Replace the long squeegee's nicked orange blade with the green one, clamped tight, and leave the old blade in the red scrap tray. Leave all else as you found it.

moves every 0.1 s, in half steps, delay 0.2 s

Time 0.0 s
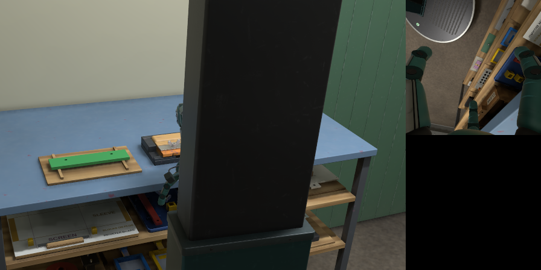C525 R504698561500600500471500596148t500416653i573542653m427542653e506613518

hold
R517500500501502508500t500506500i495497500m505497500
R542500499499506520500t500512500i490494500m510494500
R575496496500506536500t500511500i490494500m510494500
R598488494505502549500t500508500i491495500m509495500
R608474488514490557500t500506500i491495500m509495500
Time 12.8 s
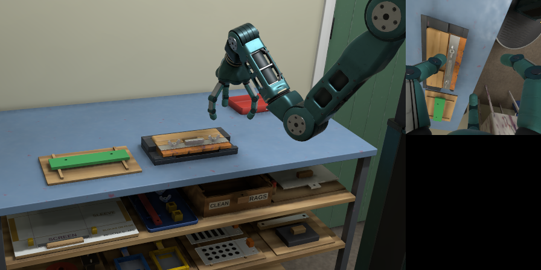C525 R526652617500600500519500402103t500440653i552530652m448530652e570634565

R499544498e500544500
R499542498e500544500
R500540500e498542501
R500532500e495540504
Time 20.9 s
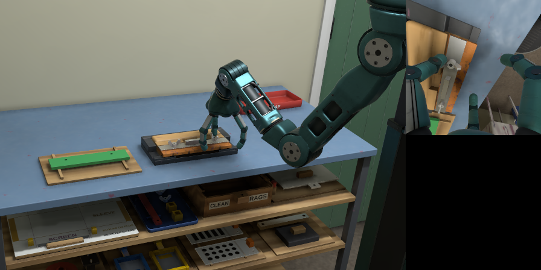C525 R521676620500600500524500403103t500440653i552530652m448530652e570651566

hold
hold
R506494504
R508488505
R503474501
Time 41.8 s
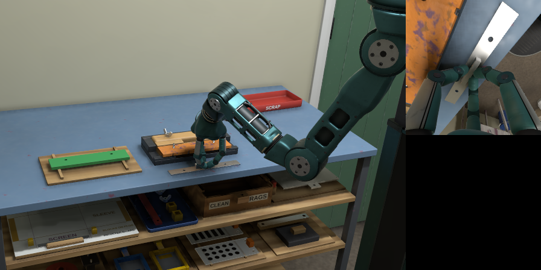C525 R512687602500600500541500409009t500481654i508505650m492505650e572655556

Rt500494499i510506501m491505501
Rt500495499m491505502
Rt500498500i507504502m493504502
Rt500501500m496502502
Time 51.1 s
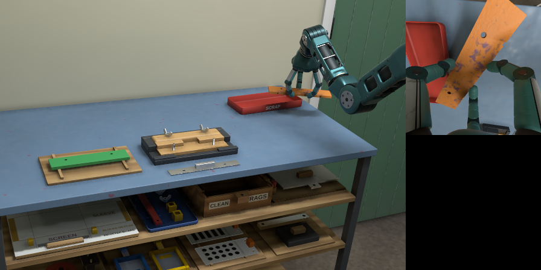C525 R593666709500600510498510400059t500456652i530517651m470517651e621641635

R436498570518486502500
R447498560516488503500
R464498541513492502500
R477498525509494501500
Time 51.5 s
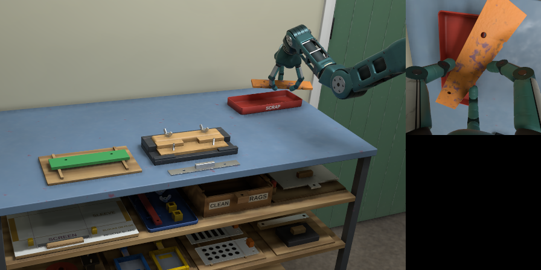C525 R578667726498597522509522403059t500456652i530517651m470517651e615632641

R487498511
hold
R500498500
hold
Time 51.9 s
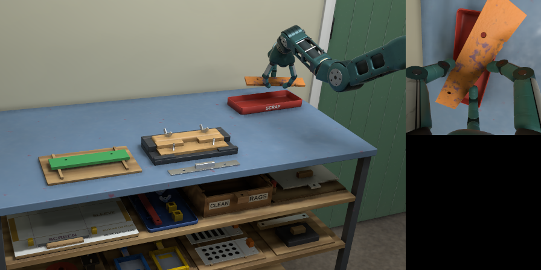C525 R574667731497596527512527404059t500456652i530517651m470517651e612628644

hold
hold
R485516499498490501500
R470536500497480499500
R467552502496470499500
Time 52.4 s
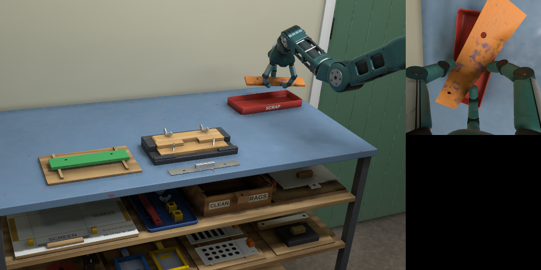C525 R574667731497596527512527405059t500456652i530517651m470517651e612628644

R473556501496468499500
R485556501498472501500
R496550499501480502500
R502538499501488502500
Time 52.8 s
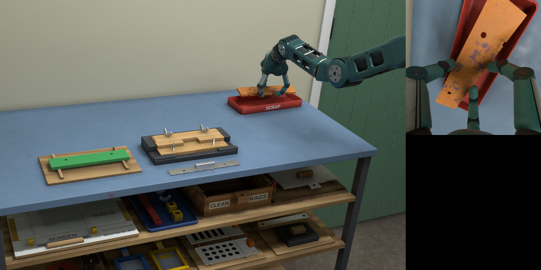C525 R568678732492597523532524408059t500456652i530517651m470517651e612625645

R502528499500496500500t500517496
R500514500t500513498i494496498m507496498
R497508499t500504499i503502500m497502500
Rt500498500i509505501m491505501
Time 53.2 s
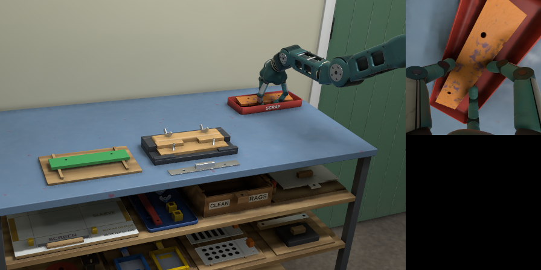C525 R568685732491597522538524411059t500456652i530517651m470517651e613625646

Rt500498500i510506501m490506501
Ri509505501m491505501
R502500499i504502500m496502500
Ri502501500
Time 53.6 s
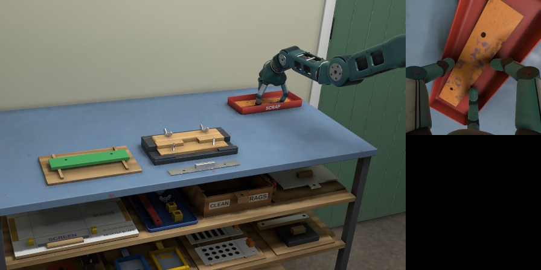C525 R567686732490597522538524411073t500454653i538522652m462522652e613625646

hold
Rm501500500
hold
hold
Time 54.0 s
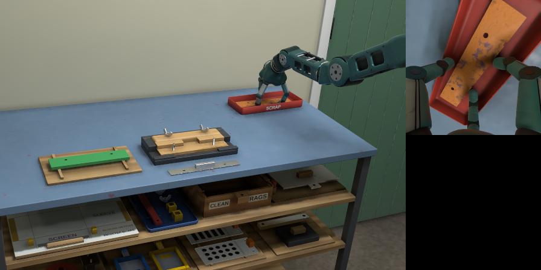C525 R568686732490597522538524411077t500454653i541524652m459523652e613625646

Ri500500501
R500490500
R500470500i499500500
R499450498500508500500
R501434496500526500500
R510430481498540501500t500495500i504502500m496502500
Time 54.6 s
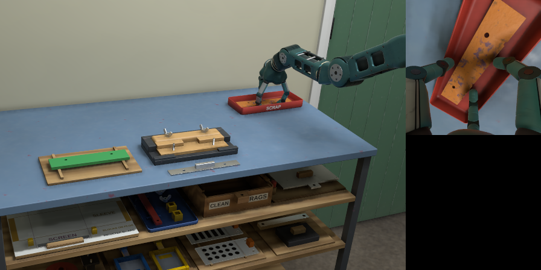C525 R568683732491597522538524411077t500454653i541524653m460523652e613625646

R525432463496546499500
R541452444489542498500
R555476435482534498500t500499500
R559496434478526497500
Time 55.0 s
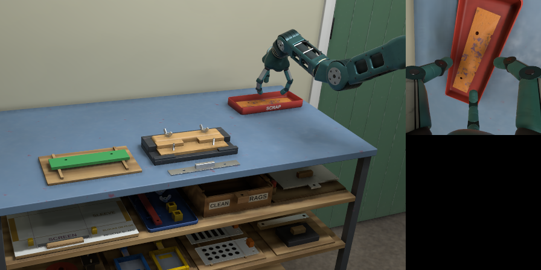C525 R570670728495597523516523404082t500450653i543525653m457525652e611628643

R553502442478522497500
R541502455482516498500
R529502468489510498500
R517502481493506498500
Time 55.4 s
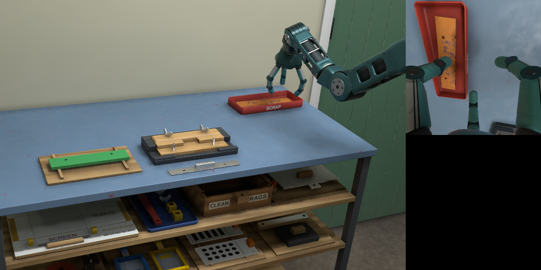C525 R581667715499599511495511401085t500449653i544525653m456525652e614634639

hold
hold
R500500500
hold
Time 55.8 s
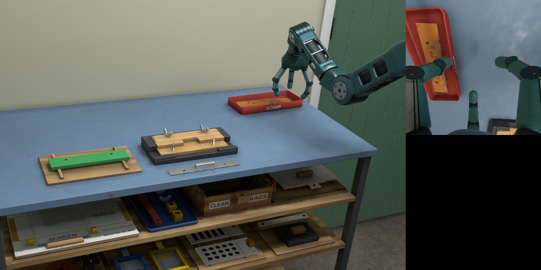C525 R585667710500600506490506401085t500449653i544525653m456525652e615636638

B498500503
B491500513
B481500528
R501498497 B471499540
